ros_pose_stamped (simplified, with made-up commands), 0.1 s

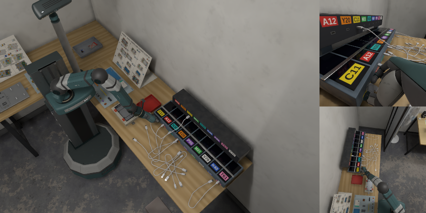R 497 464 31, -8 58 -81, 100 7 -5, 2, tips 19 34 107, 18 57 108, 7 45 62. Base. Camera 1367 -139 1703, -46 34 -82, 63 78 -3
pose: {position: {x: 0.4967, y: 0.4638, z: 0.0312}, orientation: {x: -0.655, y: -0.689, z: -0.192, w: 0.243}}
gripper: {position: 0.0018}
thumb: {thumb_x: 0.0193, thumb_y: 0.0342, thumb_z: 0.1073}
index: {index_x: 0.0185, index_y: 0.0566, index_z: 0.1079}
middle: {middle_x: 0.0067, middle_y: 0.0455, middle_z: 0.0625}
base: {forward: 0.0000, left: 0.0000, turn_left: 0.000}

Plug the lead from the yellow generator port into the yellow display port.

pose: {position: {x: 0.4967, y: 0.4640, z: 0.0310}, orientation: {x: -0.655, y: -0.689, z: -0.192, w: 0.243}}
gripper: {position: 0.0000}
thumb: {thumb_x: 0.0193, thumb_y: 0.0492, thumb_z: 0.0983}
index: {index_x: 0.0215, index_y: 0.0436, index_z: 0.0989}
middle: {middle_x: 0.0067, middle_y: 0.0455, middle_z: 0.0624}
